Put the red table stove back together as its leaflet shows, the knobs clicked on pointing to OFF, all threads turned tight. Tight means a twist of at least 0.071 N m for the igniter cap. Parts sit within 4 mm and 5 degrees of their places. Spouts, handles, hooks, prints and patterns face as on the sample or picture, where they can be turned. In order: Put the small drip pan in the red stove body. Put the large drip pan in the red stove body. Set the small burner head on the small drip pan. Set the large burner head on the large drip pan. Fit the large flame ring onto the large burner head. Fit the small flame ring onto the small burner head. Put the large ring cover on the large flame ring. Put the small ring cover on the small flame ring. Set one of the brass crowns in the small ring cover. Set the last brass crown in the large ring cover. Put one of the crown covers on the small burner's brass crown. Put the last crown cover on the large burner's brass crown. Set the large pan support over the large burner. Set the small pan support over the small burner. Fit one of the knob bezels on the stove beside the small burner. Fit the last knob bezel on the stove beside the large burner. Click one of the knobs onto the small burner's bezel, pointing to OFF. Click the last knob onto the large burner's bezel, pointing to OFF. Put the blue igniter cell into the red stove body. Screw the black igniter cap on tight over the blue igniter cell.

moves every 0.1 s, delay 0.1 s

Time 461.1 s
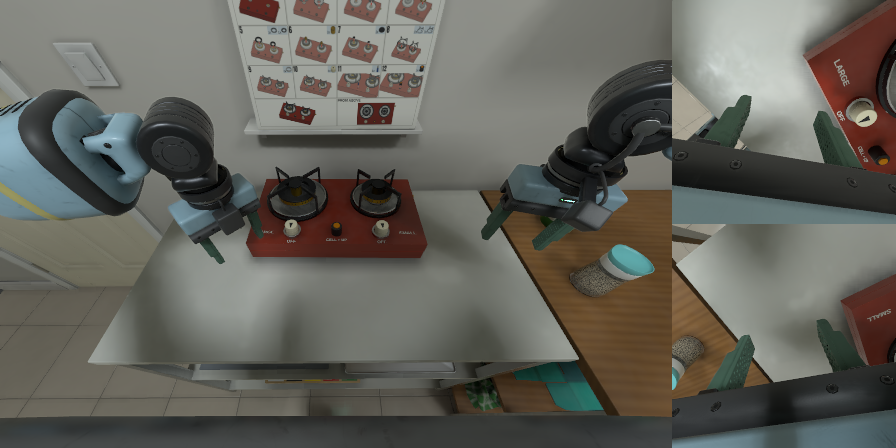C549 R574577310500600500403500525070e633525261 L454587312500600500570500571070e384537280 E500550

hold
hold
hold
hold
hold
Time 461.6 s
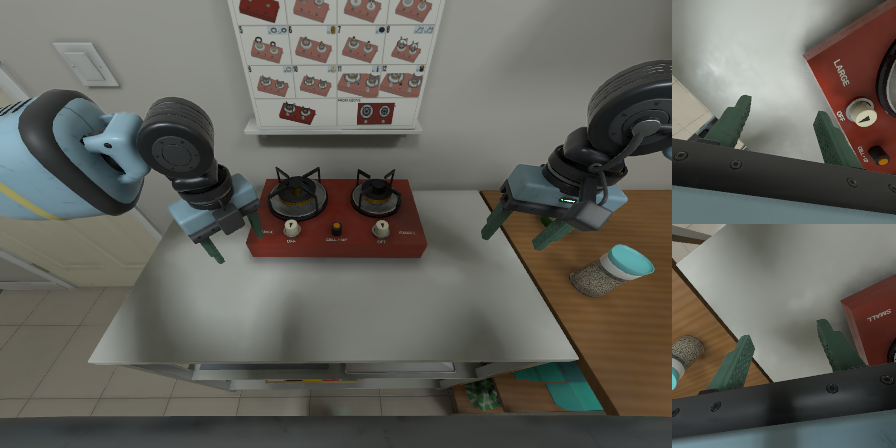C549 R574577310500600500403500525070e633525261 L454587312500600500570500571070e384537280 E500550

done
